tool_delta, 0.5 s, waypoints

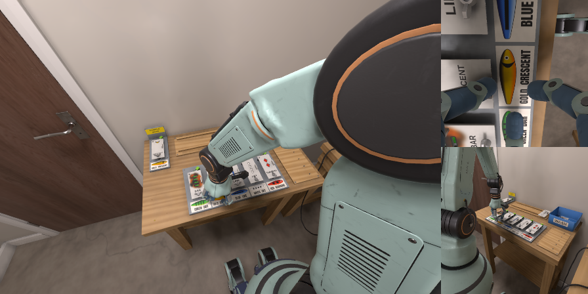R -7 585 252, 0 100 0, -25 0 -97, 33, tips 0 -28 148, 20 11 147, -20 11 147. Base. Head -16 50. Camera 621, 0 77 64, 100 0 0

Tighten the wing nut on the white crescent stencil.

R475490501500500500495t500508497i500501500m500500500 B500500500 E499499
